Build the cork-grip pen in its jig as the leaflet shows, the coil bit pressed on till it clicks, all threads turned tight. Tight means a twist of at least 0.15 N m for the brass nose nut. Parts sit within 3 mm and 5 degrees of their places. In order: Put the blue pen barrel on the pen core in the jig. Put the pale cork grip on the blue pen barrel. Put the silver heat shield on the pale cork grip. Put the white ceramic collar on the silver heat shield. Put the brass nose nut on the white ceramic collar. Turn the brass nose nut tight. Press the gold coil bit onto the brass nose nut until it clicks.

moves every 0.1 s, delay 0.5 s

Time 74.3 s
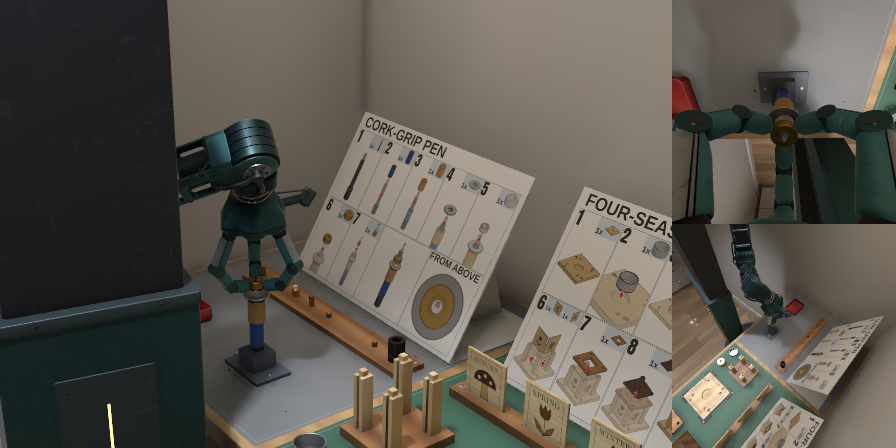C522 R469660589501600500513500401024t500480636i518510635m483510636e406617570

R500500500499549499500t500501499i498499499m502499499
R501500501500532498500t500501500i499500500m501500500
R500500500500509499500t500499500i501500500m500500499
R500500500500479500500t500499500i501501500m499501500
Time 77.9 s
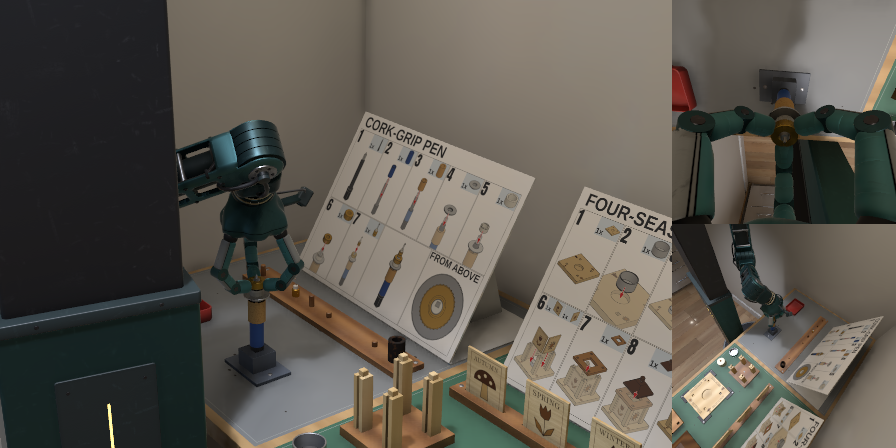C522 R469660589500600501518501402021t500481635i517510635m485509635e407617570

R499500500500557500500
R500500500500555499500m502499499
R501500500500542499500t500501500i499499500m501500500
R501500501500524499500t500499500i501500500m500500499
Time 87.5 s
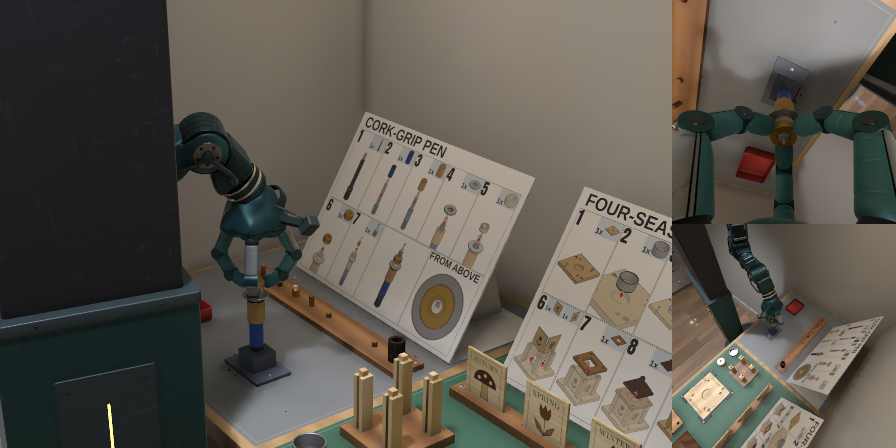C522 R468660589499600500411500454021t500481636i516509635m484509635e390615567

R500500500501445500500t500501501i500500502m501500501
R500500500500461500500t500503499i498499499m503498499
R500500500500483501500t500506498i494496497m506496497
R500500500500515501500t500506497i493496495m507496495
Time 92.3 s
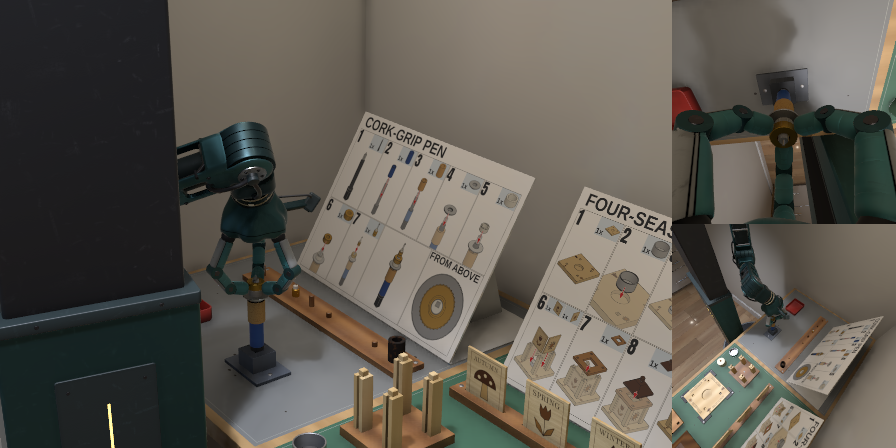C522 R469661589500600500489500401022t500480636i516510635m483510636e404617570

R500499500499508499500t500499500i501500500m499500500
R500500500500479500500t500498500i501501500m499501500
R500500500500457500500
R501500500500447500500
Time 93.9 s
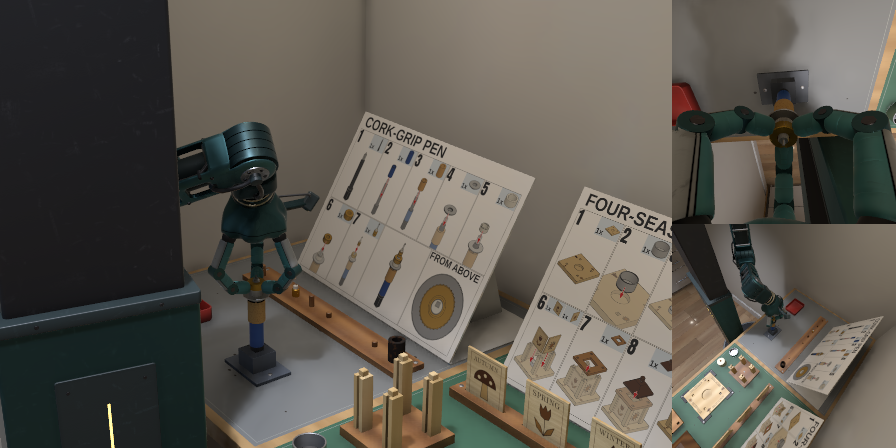C522 R469661589500600500494500400020t500481635i515509635m484509635e405617570

R500500501500520499500t500499500i500500499m500500499
R500500500500508499500i501500500m499500500
R500500500t500498500i501501500m499501500
hold
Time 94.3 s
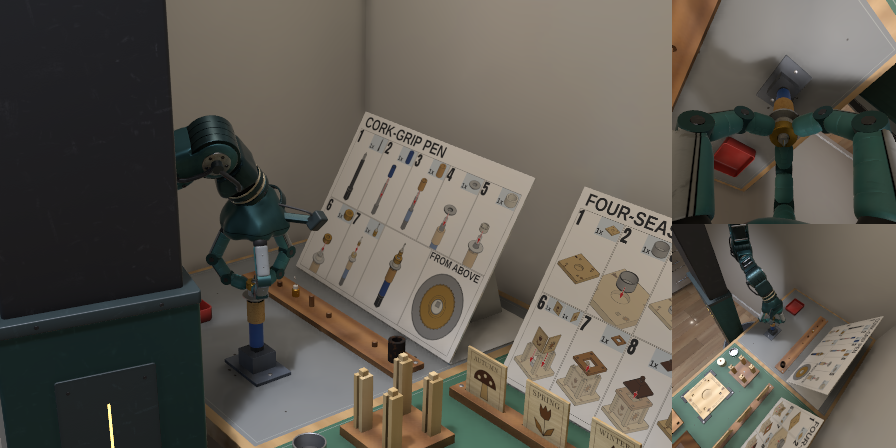C522 R468661589498600500430499429020t500481635i516509635m484509635e393616569

hold
R500501500500479501500
R500501500500458501500
R501500500500447500500
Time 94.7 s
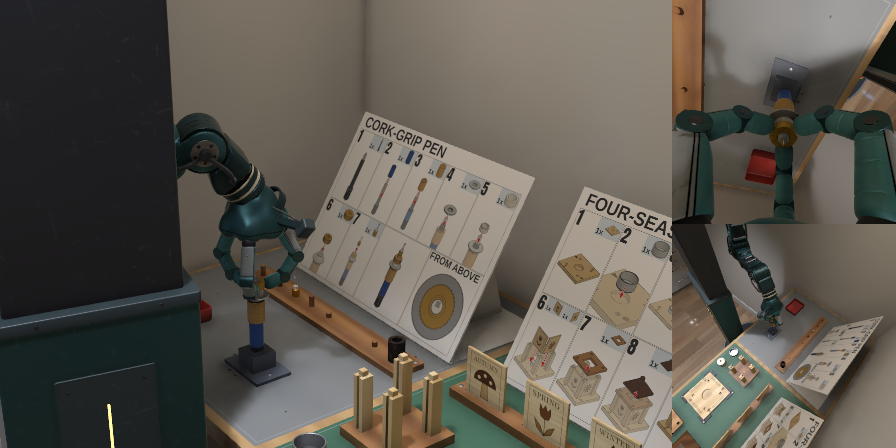C522 R468661589500600500409500459023t500480636i517510635m483510635e389615566

R501500500500444500500
R501500500500442500500i501500500
R501499500501443500500t500502501i500500501m501500501
R500499500501457500500t500505501i497498501m503498501
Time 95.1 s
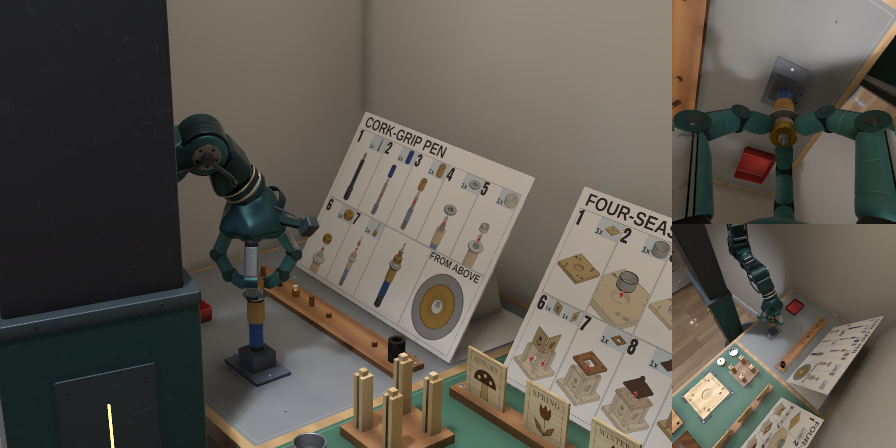C522 R468661589499600500418499442025t500479636i517510635m482510636e390615567

R500500500500476501500
R499501499500494501500t500500499i499499500m501500500
R500500499500506501500t500504497i495497496m506496496
R499501500500525501500t500509493i488493490m513492489
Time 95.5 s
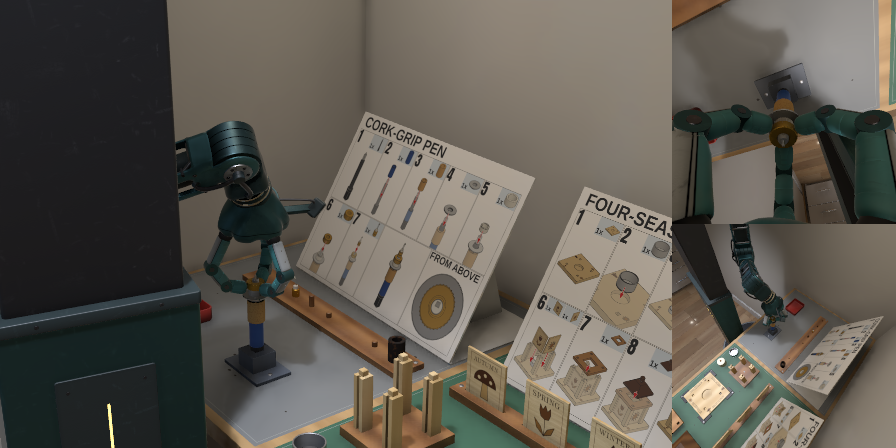C522 R468661589500600499486500401025t500479636i518510635m482510636e399616570

R500501500499544500500t500515490i482490485m519489484
R500500500499555500500m518490486
R499499500500558500500t500513492i484491488
R499499500500556499500t500512492
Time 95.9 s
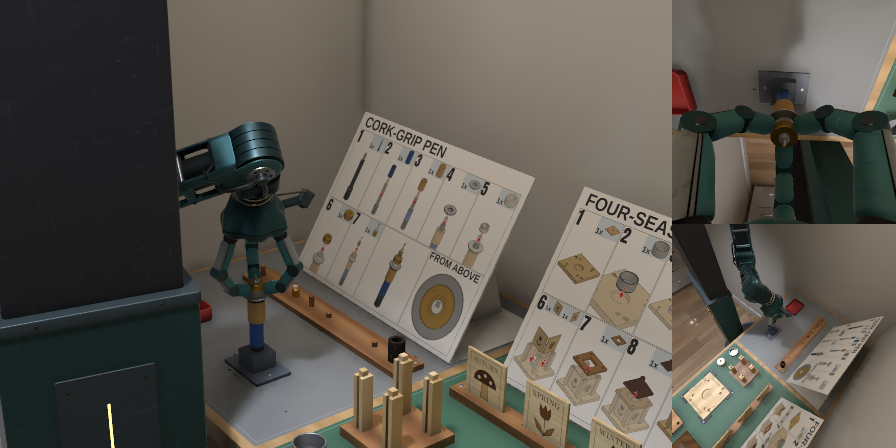C522 R469661589500600501514501401022t500481637i517510637m483510637e407617570

R500499500500553499500
R501499500500539499500t500506496i491495495m509495494
R501499500500520499500t500501500i499500500m501500500
Rt500499500i501500500m499500500
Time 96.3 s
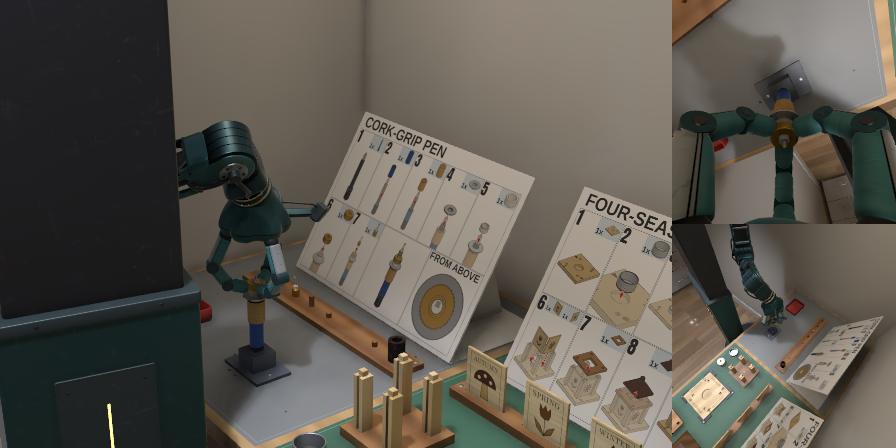C522 R468661589499600500453499412018t500483635i515509634m485509635e398616570

Rt500498500
Rt500498499i501501499m499501499
Rt500498499
Ri501501499
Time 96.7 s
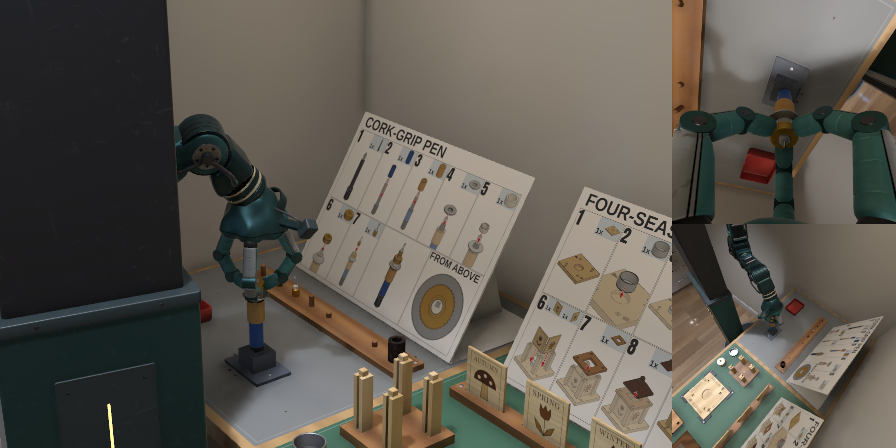C522 R468661589499600501409500458019t500482635i515509635m484509635e390615567

hold
R500500500500489500500
R499500500500469500500i500500501
R500500500500454500500t500499501i500500501m499500500
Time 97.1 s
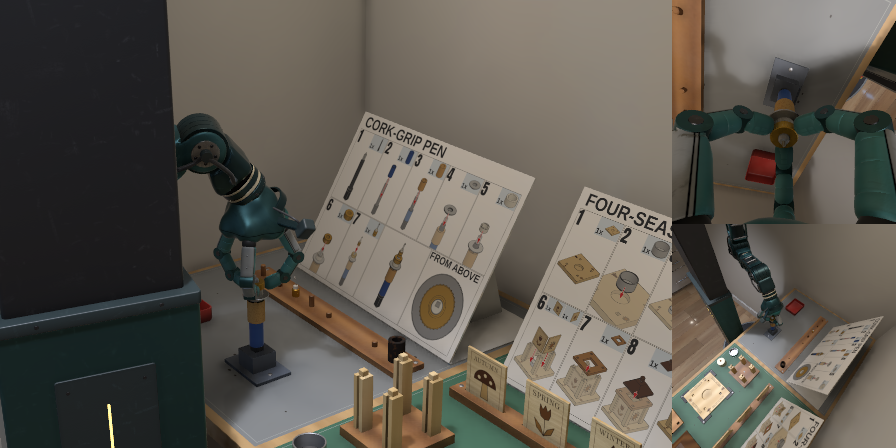C522 R468661589500600501409500459024t500480635i517510635m482510636e390615566

R501500500500449500500i501500501m499501501
R501499500500457500500t500504501i497498501m503498501
R501499500501473500500i497498501
Ri497498501
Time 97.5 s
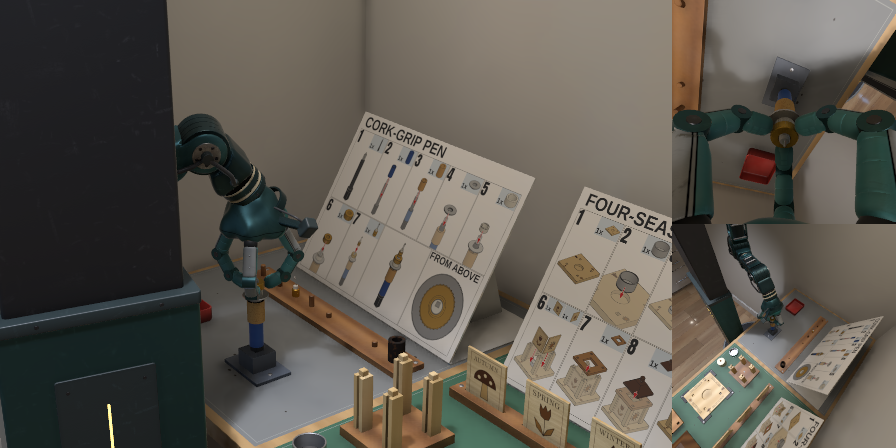C522 R468661589499600500414500449025t500479635i518510634m482510635e390615567

R500500499500502500500t500501499i498499499m503498498
R499501500499514500500t500507495i490494493m510494492
R499501500500525500500t500512491i484491486m517490486
R500500500500532500500t500513491i482490486m518490486
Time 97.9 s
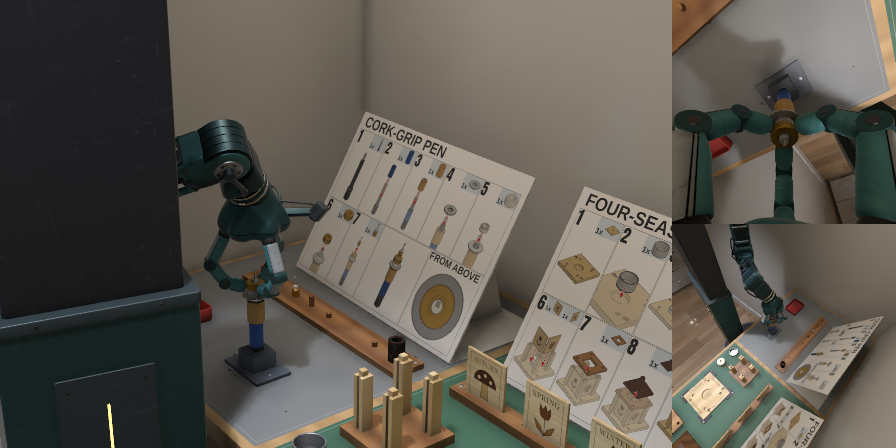C522 R468661590500600500462500408024t500480636i517510636m482510636e396616570

R500499500500534500500i484491487
R500499500500535500500
R500499500500535499500m516491488
R501499500500527499500i484491488
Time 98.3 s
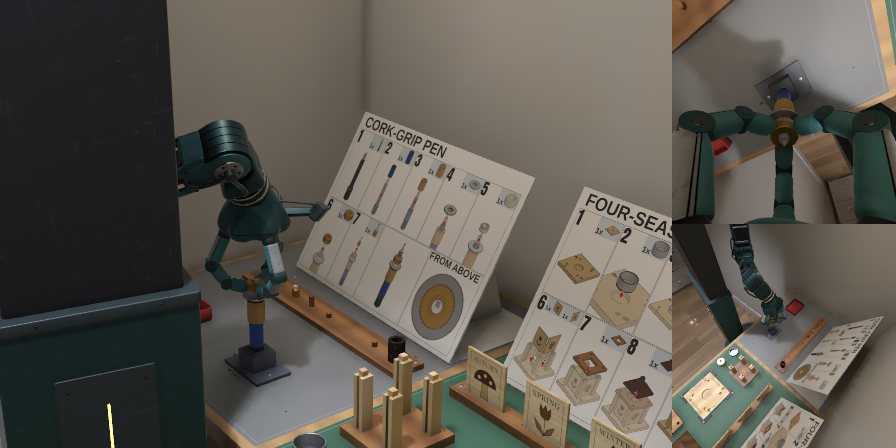C522 R468661589500600500454500411020t500482636i516509635m484509635e397616570

R501499500500514499500
hold
hold
Rt500509494i488493492m513493491
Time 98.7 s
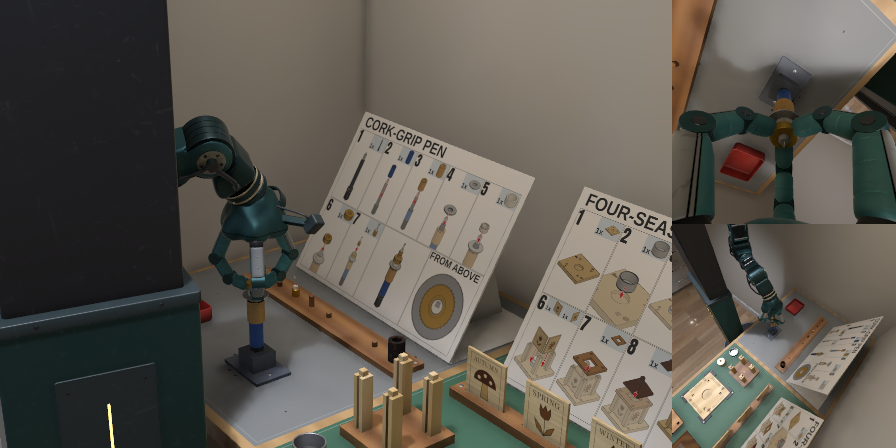C522 R468661589499600500418499443019t500482635i515509634m485509635e391615568

Rt500503498i495497497m505497497
Rt500499500i500500501m500500501
Rt500499500i501500500m499500500
Rt500498500i501501500m499501500
Rt500498499i502501499m499501499
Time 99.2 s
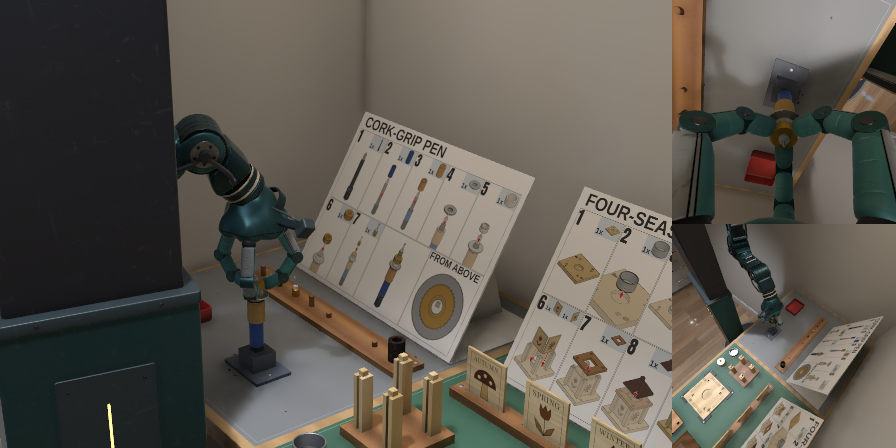C522 R469661589500600500409500458019t500482635i515509634m485509635e389615566

Rt500497499i502501499m498501499
Ri502501499
hold
Rt500499500i501501500
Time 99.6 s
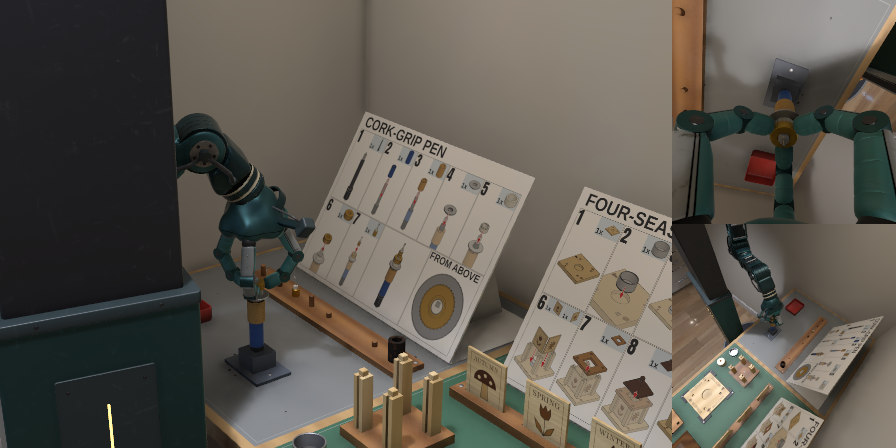C522 R469661589501600500409501459023t500480636i517510636m482510636e389615566

R499499500t500497501i503502501m498501500
R499495500i503502502m498501501
R500489500500499501500t500498501m498501501
R501481503500493501500t500499501
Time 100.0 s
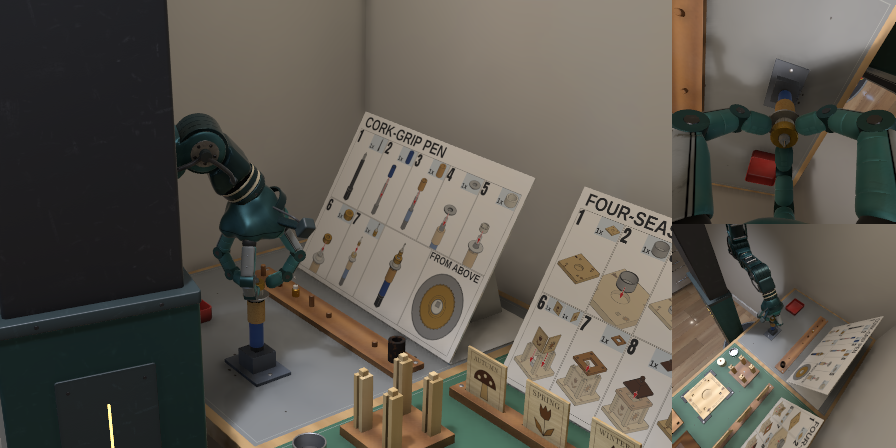C522 R469661589500600500409500459028t500478635i519511634m481511635e389615566

R502475508500486500500t500504501i498499501m502499501
R504481520500483500500t500502500i498499500m502499500
R507491532500482500500t500507497i492495496m508496496
R508501538500482501500t500502500i497498500m502499500
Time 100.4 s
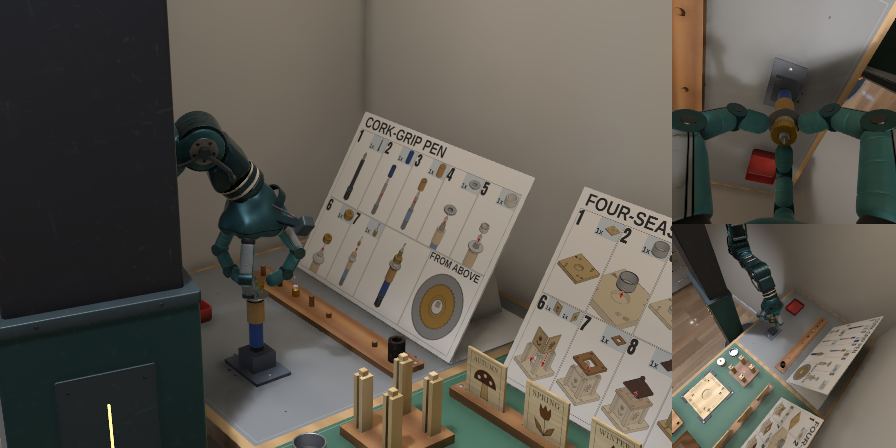C522 R468660589500600500409500459033t500475635i521512636m479512636e389615566

R509506539500482500500t500504498i494496497m506497497
R508508538501482500500t500499502i501501502m499501502
R508508538501482500500t500501500i497498499m503498499
R508508538501482500500t500499502i503502502m497501502
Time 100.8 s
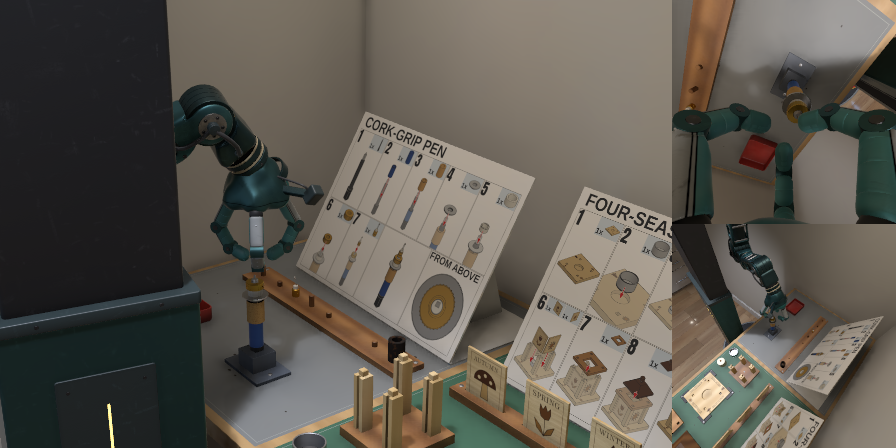C522 R470651595500600500418500442030t500477636i520512636m480511636e394616567

R508508538501482500500i502501501
R508509538501482500500
R509510538501482500500
R508514536501483500500
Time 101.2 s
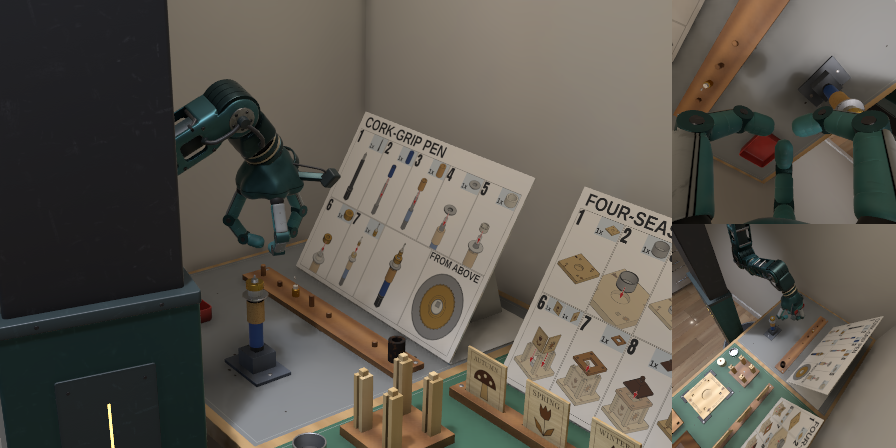C522 R473654611500600500437500423021t500480635i516509635m484509635e405617570

R507518533501483500500
R506524529501482500500
R505528524501482500500
R504531517501482500500
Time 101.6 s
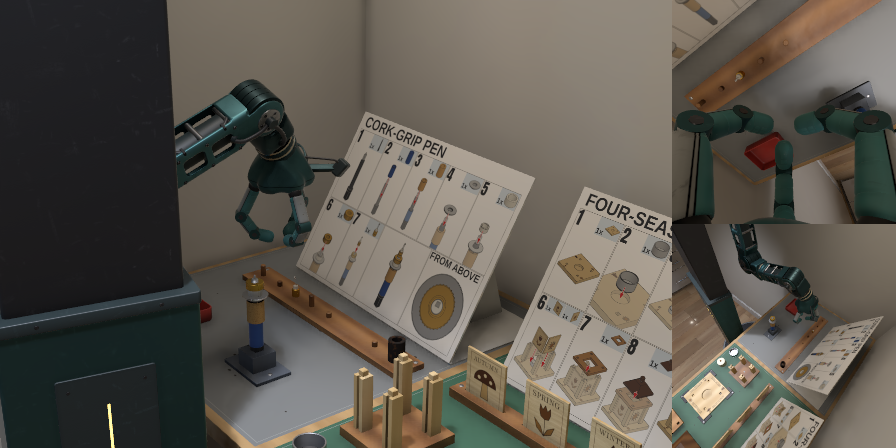C522 R477658628500600500459500409024t500480637i517510636m482510636e415616576

R502530510501484499500
R501523504500490499500
R500515501500496500500
R500507500
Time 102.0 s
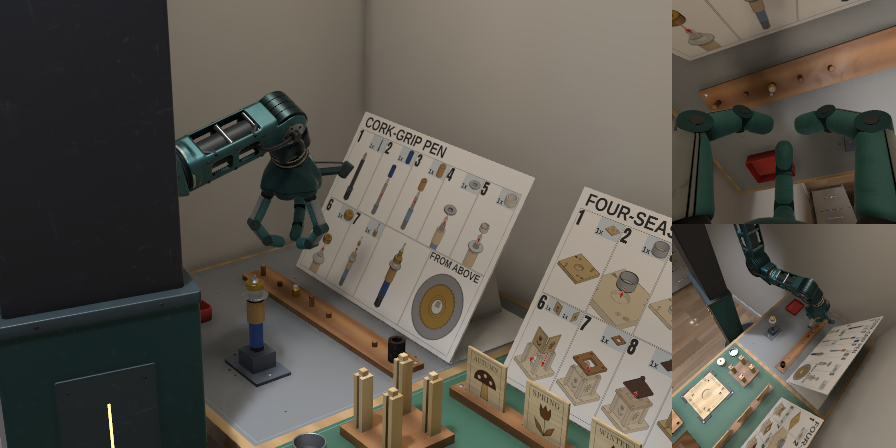C522 R479665640500600500481500402024t500480637i518510636m482510636e423614583

hold
hold
hold
R500505500
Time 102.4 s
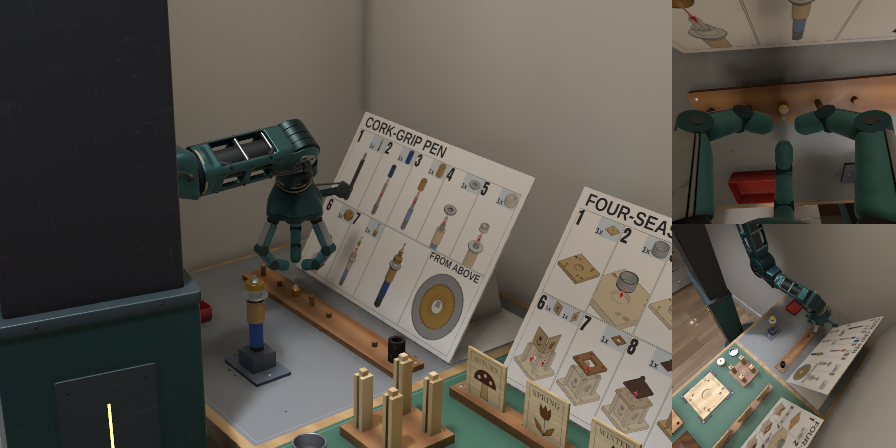C522 R481677645500600499503499400024t500480637i518510636m482510636e428612588

R500511500t500503499i498499500m502499500
R500518500i498499499m502499499
R500522500t500506497i493496496m507496496
R499520500t500500499i499500500m501500500
R500513500t500503499i495497498m505497498
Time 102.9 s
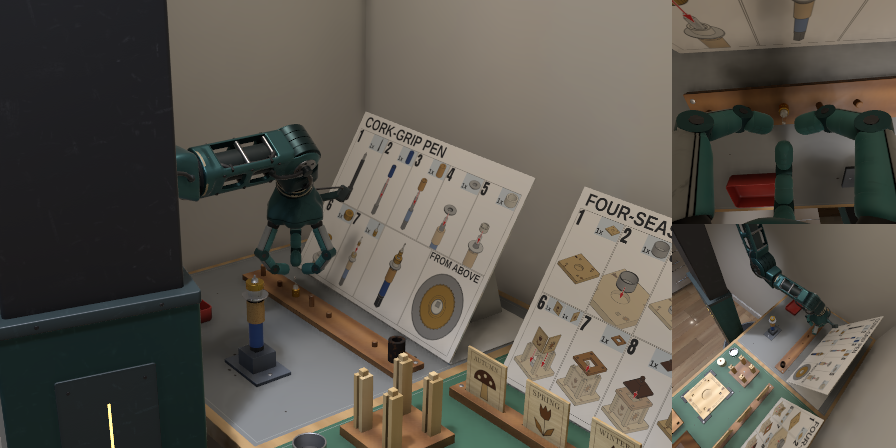C522 R480679645500600500503500400024t500480637i518510636m482510636e429612588

R500506500t500498502i502501502m498501502
Rt500501500i498499499m502499499
Rt500498501i503501502m498501502
R500500500t500502501i499500502m501500502
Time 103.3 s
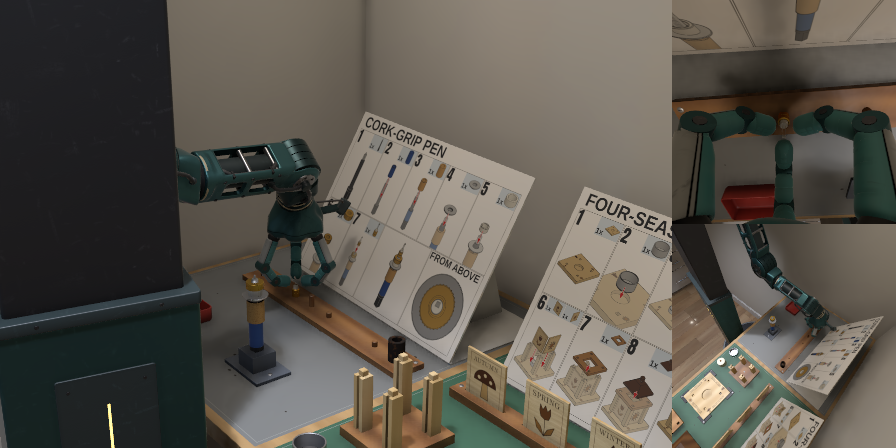C522 R480686645500600500503500400019t500483636i515509635m484509635e430611589

Rt500504501i498499502m502499502
Ri496498501m504498501
Rt500505500i496497500m505497500
Rt500500499i499500500m501500500
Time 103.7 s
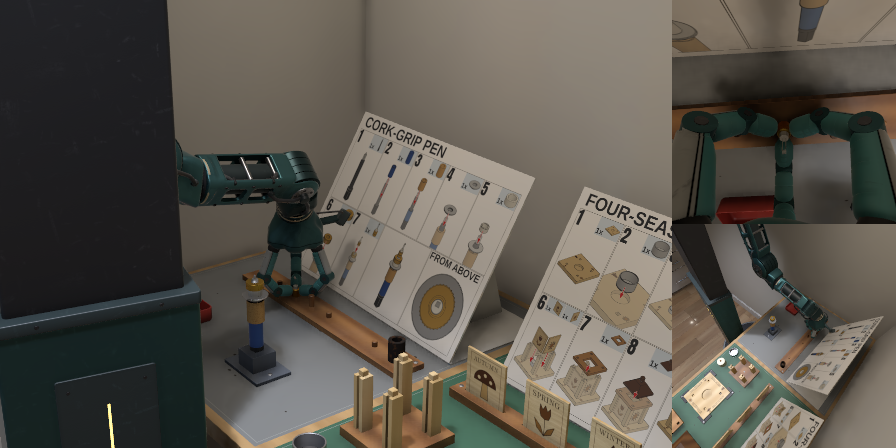C522 R480689645500600500503500400015t500484636i513508635m486508635e431611589

Rt500506496i492495493m508495493
Rt500512490i484491485m516491485
Rt500516487i479488479m521488479
Rt500515488i480488481m520488481
hold
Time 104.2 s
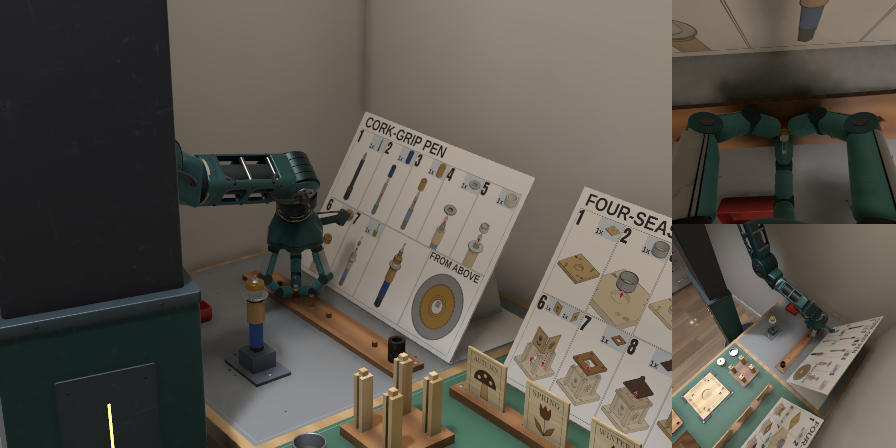C522 R480689645500600500503500400010t500487637i512507637m488507637e431611589

Rt500514489
hold
hold
R500493500
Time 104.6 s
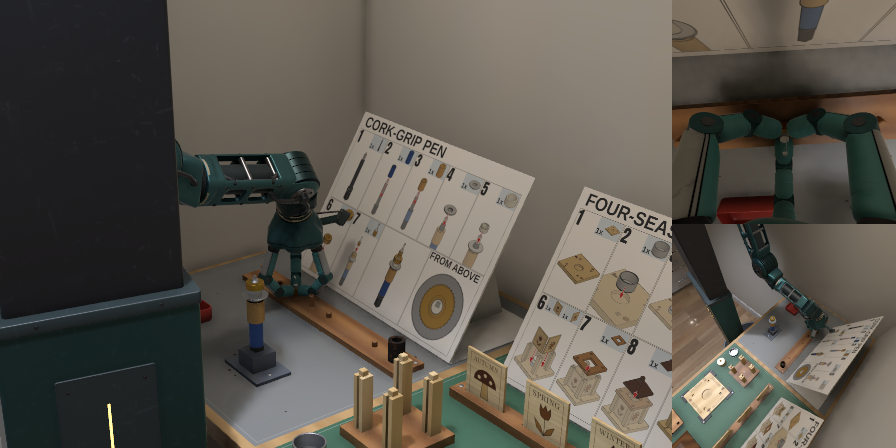C522 R480689645500600500503500400008t500488635i511506636m489506636e431611589

R500484500
R500471500
R500460499
R498453494
R497451488500501500500
R496453480
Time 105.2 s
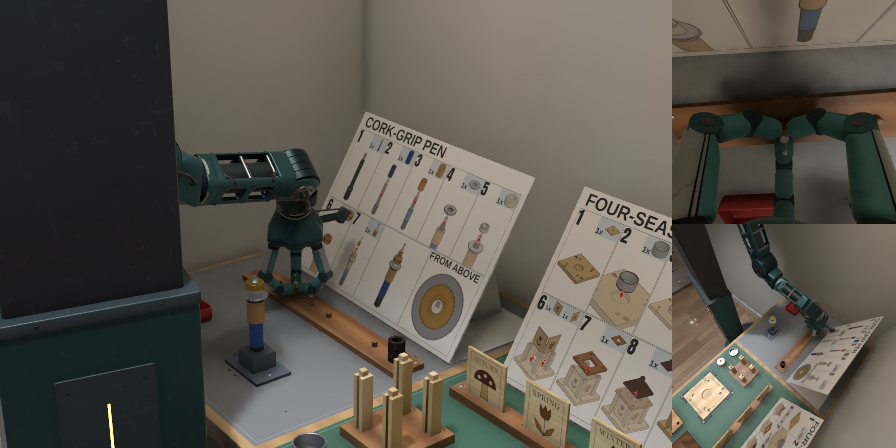C522 R480687645500600500503500400008t500488635i511506636m489506636e431611589

R494458472500502501500
R492467462
R491475456499501501500
R489485451499501501500
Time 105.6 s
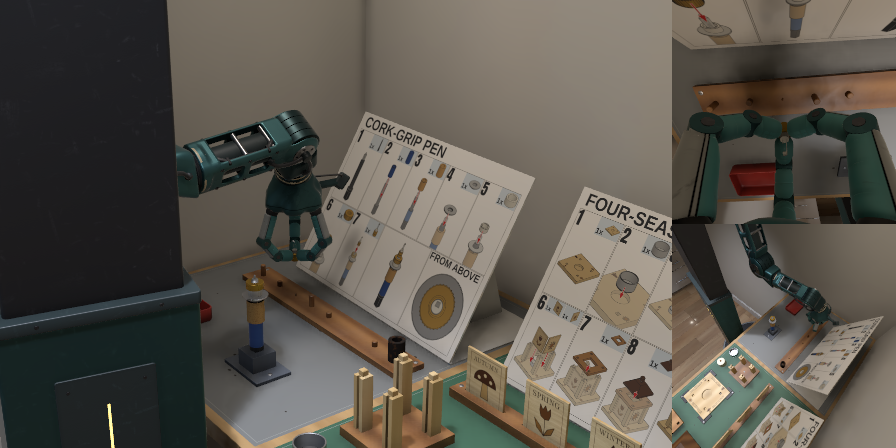C522 R480670643500600500503500400008t500488635i511506636m489506636e428612587

R489491449499502500500
R489495448
R489497449499501501500
R489498450499501501500
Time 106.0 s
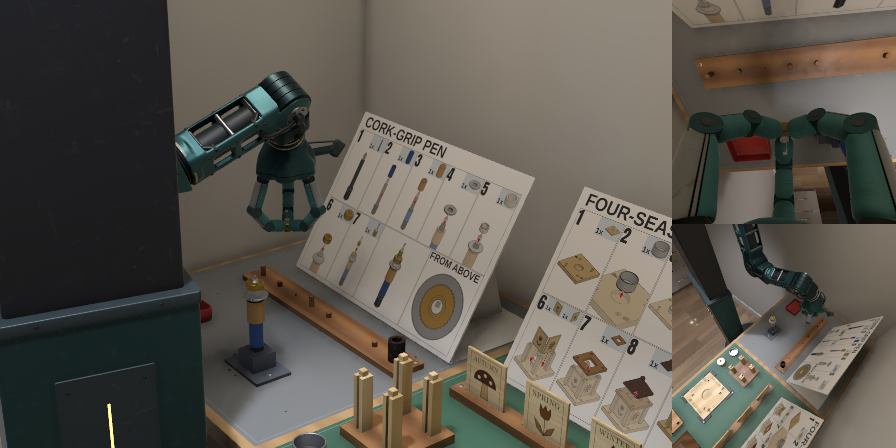C522 R477654630500600501500501400008t500488635i511506636m489506636e423614581

R490498452
R492498462499501500500
R494499475499502501500
R497500488
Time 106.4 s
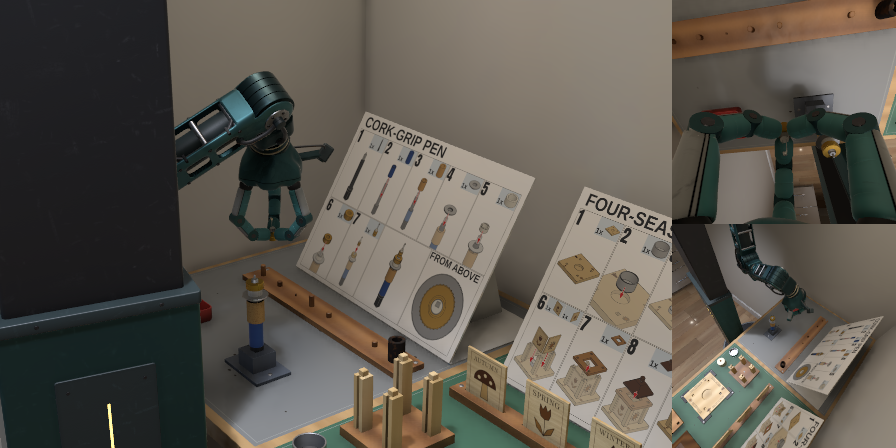C522 R473650609501600501498501400008t500488635i511506636m489506636e415616573

hold
hold
R501500500
hold
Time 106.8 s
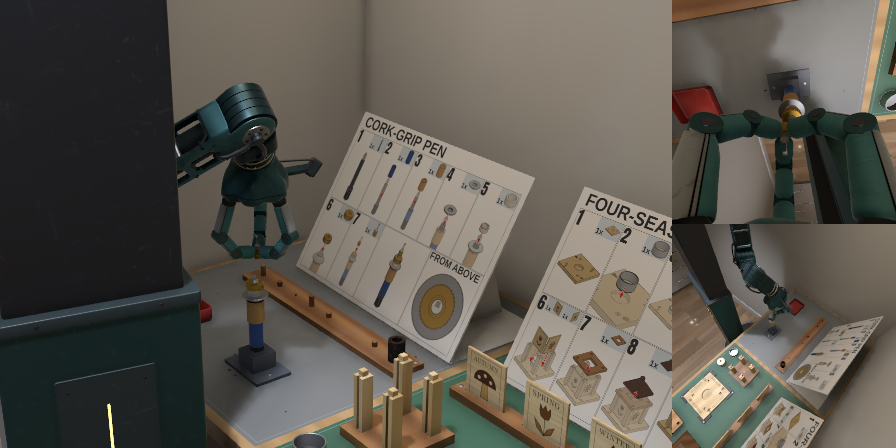C522 R469649593501600501497501400008t500488635i511506636m489506636e408617570

R500503499
R499509499
R499512500
R500510500500500499500
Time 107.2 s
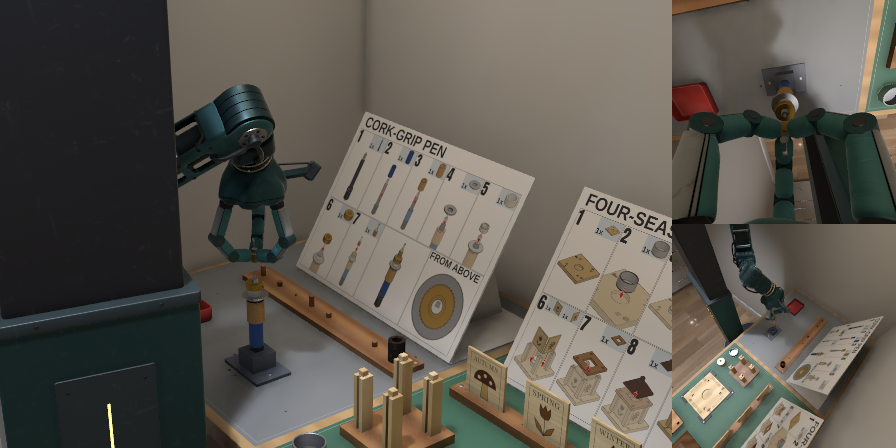C522 R468649590500600500496500400008t500488635i511506636m489506636e407617570

R500508500
R500506500
R500506500
R500506500
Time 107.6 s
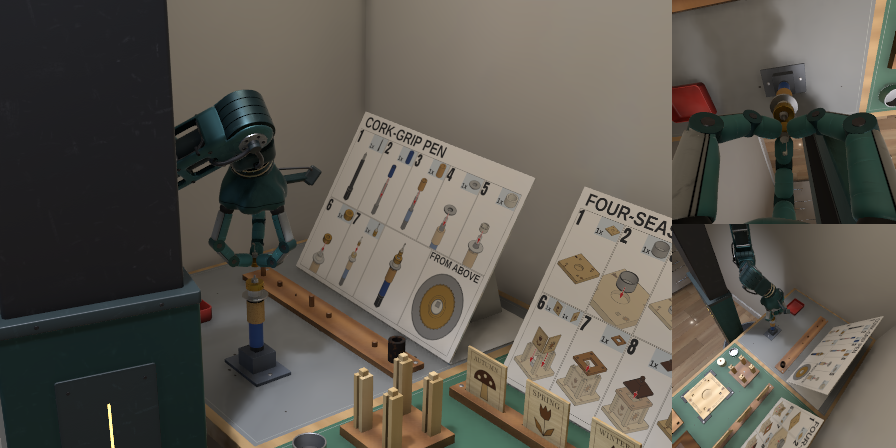C522 R468651590499600500496500400008t500488635i511506636m489506636e407617570

R500507500
R500509500
R499509500
R499508500
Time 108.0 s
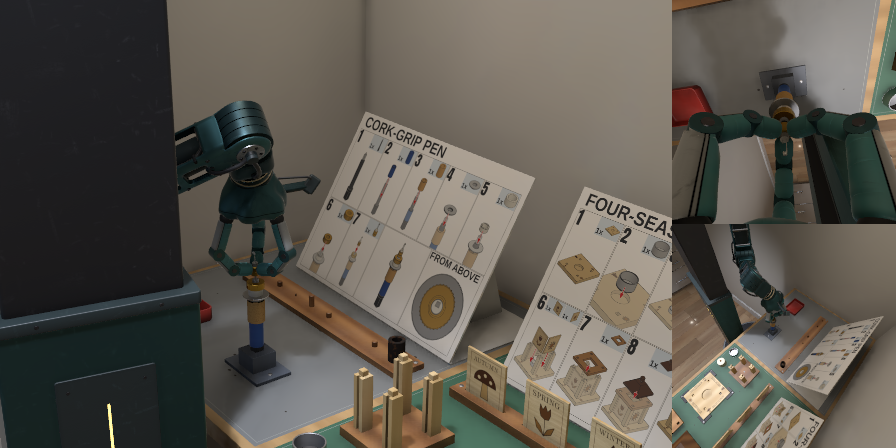C522 R469654590500600500496500400008t500488635i511506636m489506636e405617570

hold
hold
R499504500
R500503500t500511493i484491487m516491487
